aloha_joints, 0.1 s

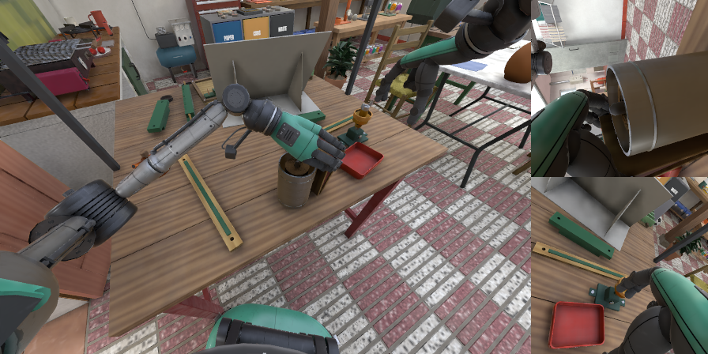R joints 109 60 -82 103 -98 71 -156, 570 -212 215, -1 -2 -100, 94 35 -1, 85, tips 15 -3 125, 24 97 126, 7 97 125, -10 41 66, -21 39 60. L joints 59 30 -47 103 97 -65 -106, 495 -58 126, 52 -61 -60, 76 65 -1, 83, tips 15 2 124, 21 -98 125, 4 -95 125, -13 -95 122, -27 -91 108. Torso joints 203. Base. Head 9 40. Camera 159 13 426, 63 11 -77, 15 -99 -3
[1.026, 0.528, -0.814, 1.798, 1.692, -1.132, -1.858, 0.86, 0.015, 0.002, 0.124, 0.021, -0.098, 0.125, 0.004, -0.095, 0.125, -0.013, -0.095, 0.122, -0.027, -0.091, 0.108, 1.894, 1.042, -1.427, 1.790, -1.703, 1.242, -2.719, 0.89, 0.015, -0.003, 0.125, 0.024, 0.097, 0.126, 0.007, 0.097, 0.125, -0.010, 0.041, 0.066, -0.021, 0.039, 0.060, 0.203, 0.000, 0.000, 0.000, 0.151, 0.701]

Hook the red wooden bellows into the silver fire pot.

[1.052, 0.555, -0.781, 1.843, 1.715, -1.161, -1.809, 1.00, 0.015, 0.013, 0.123, 0.021, -0.103, 0.125, 0.004, -0.106, 0.125, -0.013, -0.106, 0.122, -0.027, -0.101, 0.104, 1.894, 1.042, -1.427, 1.790, -1.703, 1.242, -2.718, 0.89, 0.015, -0.003, 0.125, 0.024, 0.098, 0.126, 0.007, 0.097, 0.125, -0.010, 0.041, 0.065, -0.021, 0.039, 0.059, 0.203, 0.000, 0.000, 0.000, 0.150, 0.698]
